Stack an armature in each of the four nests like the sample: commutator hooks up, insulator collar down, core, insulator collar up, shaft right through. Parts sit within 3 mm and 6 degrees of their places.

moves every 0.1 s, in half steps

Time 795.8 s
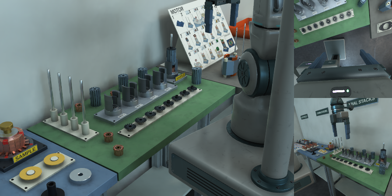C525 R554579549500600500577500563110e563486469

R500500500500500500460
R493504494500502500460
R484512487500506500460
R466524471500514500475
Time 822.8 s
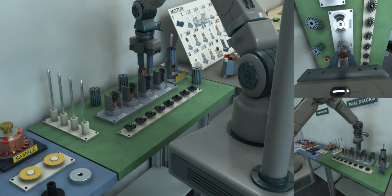C525 R493628582501600500578500437028e532517523

hold
hold
hold
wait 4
R500510500
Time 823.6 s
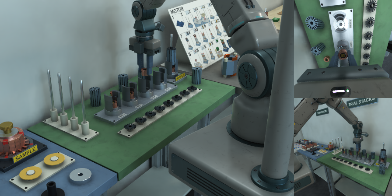C525 R493628582501600500578500437028e532517523

R500526500
R500548500
R500560500
R500558500
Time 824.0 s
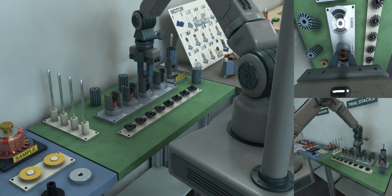C525 R493638582501600500578499437028e530521526

R500542500
R500526500
R500518500
R500510500
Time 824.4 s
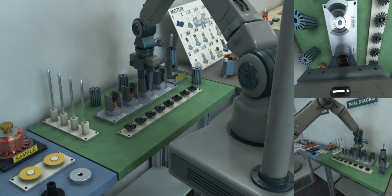C525 R493644582501600500578500437028e529525528

hold
hold
R499502498500500500512
hold
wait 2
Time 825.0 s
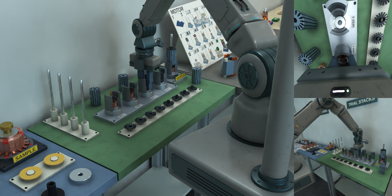C525 R493644582501600501578500437037e528525528

hold
hold
R500492500
R501480502
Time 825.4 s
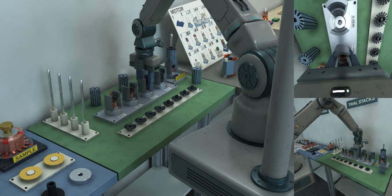C525 R493643582501600501578500437040e528525528

R500456500e518478490
R500432500
R492420501500492500505
R474422500498478501500
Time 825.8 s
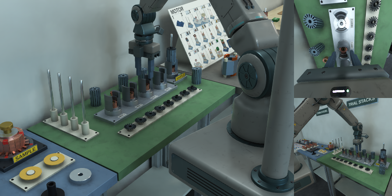C525 R492630582501600501580500440045e532519525

R451446501498466501500
R432478503500462500500
R418508502500462500500
R416526501500462500500
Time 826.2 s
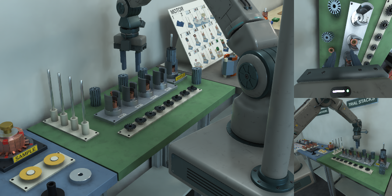C525 R478626583500600500593500463045e528521525

R421540503500462500500
R432552503500464500500
R444564502500464500500
R463568500500466500500
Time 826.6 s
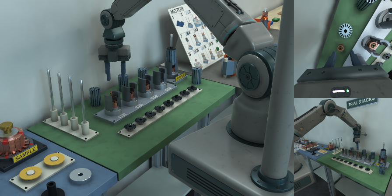C525 R464638583501600500599499489045e519534529

R478558500501474502500
R490540502501486502500
R498522501501494502500
R500508500500498500500
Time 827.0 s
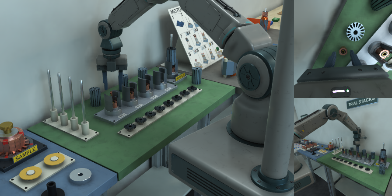C525 R463645584500600500600500499045e517540532

R500500500
hold
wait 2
R502514499
R502528499
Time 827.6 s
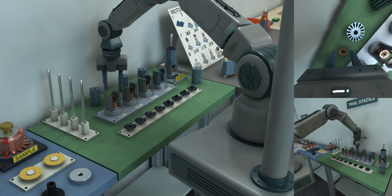C525 R463646584501600500600499499045e517541532

R500536500
R500530500
R500518500
hold
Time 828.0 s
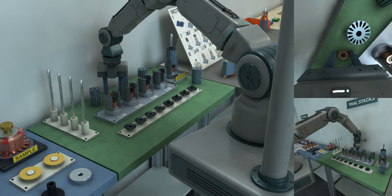C525 R463652584501600500600499499045e516544533

hold
R500500500502500499460
R500500500502500499460
R500498500500500500460
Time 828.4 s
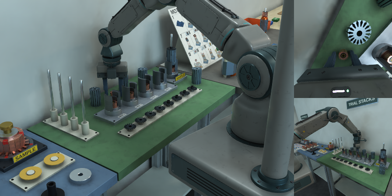C525 R463652584501600501600499498045e515544533

hold
hold
hold
R500500500500500500490
R500500500500500500490
R500500500500500500490
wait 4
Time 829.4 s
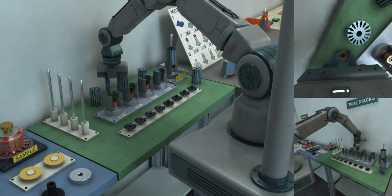C525 R463652584501600500600499499028e515544533

R502486499500502500500
R504468500500508500500
R516438506500518500500
R534420514500526500500e533446490
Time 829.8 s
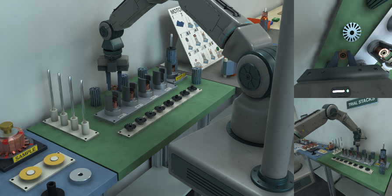C525 R465643584501600500600499490028e517540532

R558414523500532500500
R578424530500536500500
R591440535500536500500
R598452537500536500500
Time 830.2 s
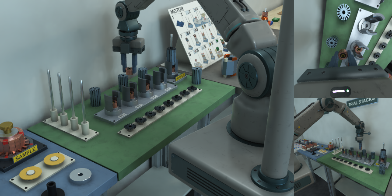C525 R481629590500600501594500466028e527528530

R601462540500536500500
R604470541500536500500
R600488540499534498500
R591504535499530498500
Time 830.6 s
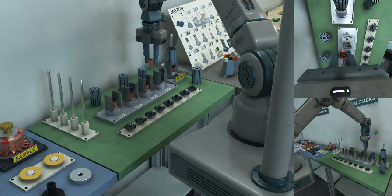C525 R502624598501600500583499444028e537522530

R560518523500522500500
R529524512500512500500
R508518503
hold
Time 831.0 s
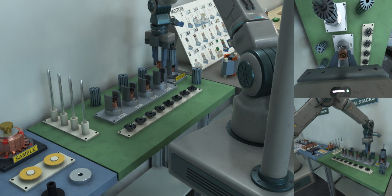C525 R508628600501600500578499437028e539524532

hold
hold
hold
R500500500500502500500
hold
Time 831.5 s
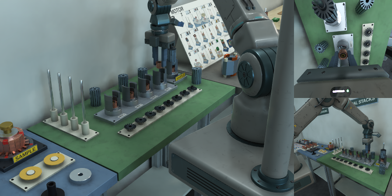C525 R508628600501600500578499437028e539524532

hold
hold
R499510498e506504504
R499526498
R500548500
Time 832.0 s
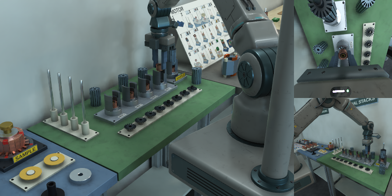C525 R508632600501600500577499437028e540525533

R500560500
R500556500
R500542500
R500528500
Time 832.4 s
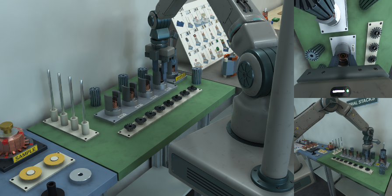C525 R508642600501600500578499437028e538531536

R500518500
R500510500
hold
hold
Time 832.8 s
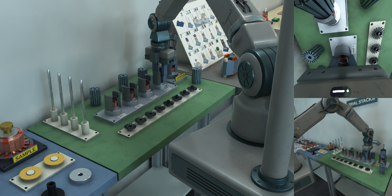C525 R508644600501600500578499437028e538532537

R500500500500500500512
hold
R500500500
hold
R500492500
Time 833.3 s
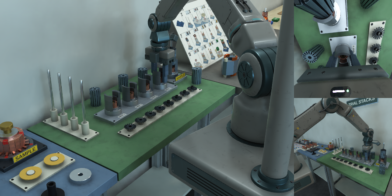C525 R508644600501600500578499437040e538532537

R500480500
R500454500
R499428498
R497418484500498500510
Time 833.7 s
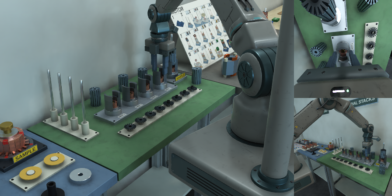C525 R507633600501600500578500437040e539527534

R492430456500494500500
R488458425500492500500
R483484403500492500500
R482506390500492500500e500452450
